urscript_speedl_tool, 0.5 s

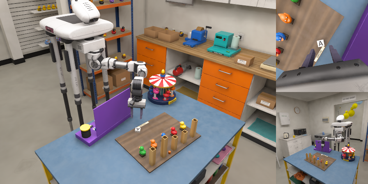R -13 871 1129, -3 99 -16, -99 -1 14, 48. Base. Camera 1846, 0 52 86, 100 0 0

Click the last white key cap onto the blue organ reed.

speedl(in_tool([-0.022, -0.015, 0.127, 0.00, 0.01, 0.03]), a=5)
rq_move(143)
set_base([0.000, 0.000, 0.000])
